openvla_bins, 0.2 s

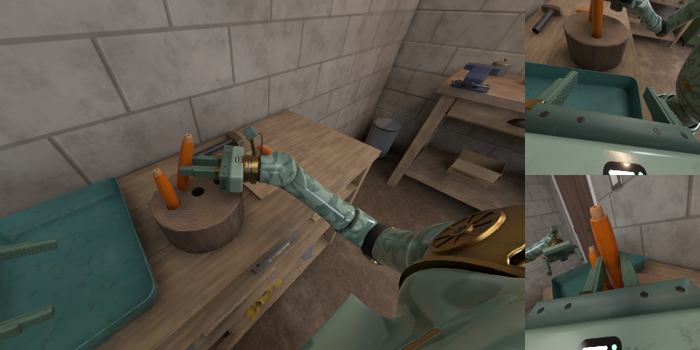R -163 -20 413, -99 -4 -11, -5 -67 74, 25. L -340 158 295, 73 -5 68, 58 58 -57, 110. Base. Head -36 43. Camera 464, 0 -73 -68

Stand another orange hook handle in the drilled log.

128 128 128 128 130 126 43 128 128 128 128 128 128 255 128 128 128 128 128
